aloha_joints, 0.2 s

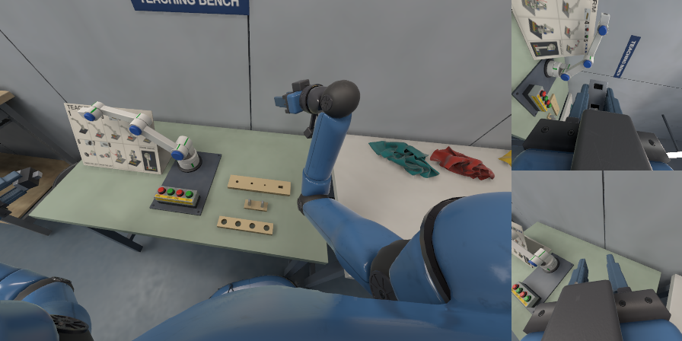R joints 7 37 134 21 -110 -8, 603 -201 1188, 85 24 -47, 30 -95 6, 36. L joints 63 41 69 95 -102 21, 511 588 1080, 77 -64 0, 0 0 100, 30. Torso joints 589. Base. Camera 103 -14 1507, 59 -11 -80, -19 -98 0
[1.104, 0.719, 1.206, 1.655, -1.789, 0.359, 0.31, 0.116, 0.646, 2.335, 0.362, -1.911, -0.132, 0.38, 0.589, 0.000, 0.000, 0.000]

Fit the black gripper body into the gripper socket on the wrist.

[1.105, 0.724, 1.196, 1.656, -1.790, 0.354, 0.01, 0.111, 0.647, 2.337, 0.357, -1.914, -0.132, 0.38, 0.590, -0.001, 0.003, -0.005]
